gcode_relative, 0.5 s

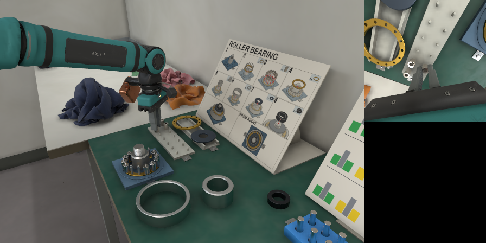R 815 -54 34, 0 0 -100, -98 -22 0, 15. Camera 194 -679 486, 69 57 -45, 61 -79 -6

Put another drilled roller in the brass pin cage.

G91 G1 X-17.9 Y-9.1 Z39.7 A0.0 B0.0 C0.0 S8.7
